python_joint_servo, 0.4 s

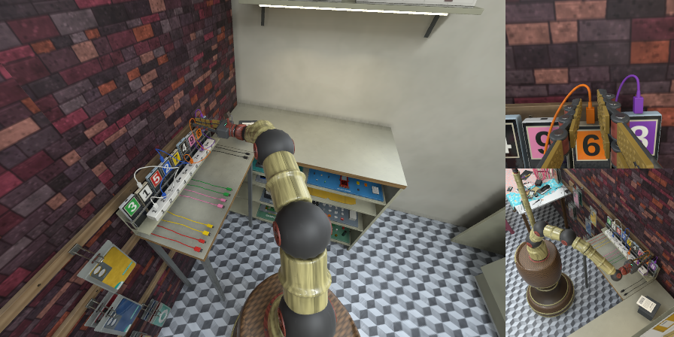R joints 23 33 39 53 108 68 51, 905 -106 215, 78 62 1, 62 -78 1, 22. Torso joints 112. Base. Camera 46 143 766, 58 -39 -72, -56 -83 0
arm.servo_j([0.402, 0.575, 0.684, 0.923, 1.884, 1.182, 0.882])
arm.gripper.move(0.022)
torso.move(0.112)
base.move(0.000, 0.000, 0.000)

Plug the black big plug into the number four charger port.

arm.servo_j([0.417, 0.557, 0.693, 0.940, 1.877, 1.196, 0.878])
